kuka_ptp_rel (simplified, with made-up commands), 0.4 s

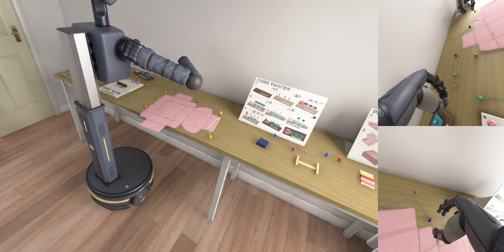R joints 53 60 -64 117 35 -83 80, 523 -298 132, -1 1 -100, 91 -42 -1, 37, tips 15 21 124, 24 73 125, 7 73 125, -10 41 66, -21 39 59. L joints 69 57 -82 110 70 -47 10, 522 171 131, 0 0 -100, -70 71 0, 19, tips 15 -30 125, 24 -63 125, 6 -64 126, -9 -41 62, -21 -39 57. Torso joints 731. Base. Camera -552 -1046 723, 66 47 -59, 62 -78 8

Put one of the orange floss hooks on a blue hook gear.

R: PTP_REL {A1 -0.23, A2 0.48, A3 0.06, A4 0.26, A5 0.01, A6 0.37, A7 0.07}
R: GRIP(37.3)
L: PTP_REL {A1 0.12, A2 -0.07, A3 0.04, A4 0.39, A5 -0.37, A6 -0.29, A7 0.55}
L: GRIP(3.9)
SET_base({forward 65.6, left 4.1, turn_left 7.15})
